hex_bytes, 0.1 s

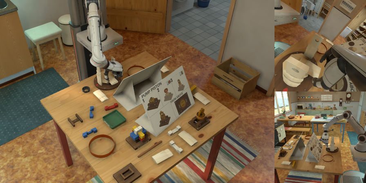R -178 1374 1653, -5 100 8, 80 -1 61, 48, tips 21 19 177, 22 114 178, 9 62 106, -14 57 94, -31 56 84. Base. Camera 1464, 0 68 74, 100 0 0

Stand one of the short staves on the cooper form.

8237FE82A803826810A70800800800800800800800800800800800800800800800800800800
